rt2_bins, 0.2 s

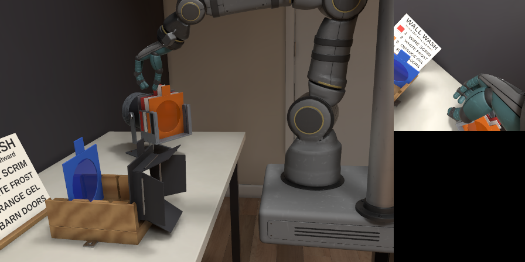R 447 37 295, 11 -8 -99, 96 -24 12, 19, tips 12 24 105, 18 55 105, 4 55 105. Base. Camera 117 882 413, 24 -94 -26, -97 -23 -6

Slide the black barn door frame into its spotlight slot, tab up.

0 121 165 127 131 135 143 194 128 128 128 128 128 128 128 128 128 128 128 128
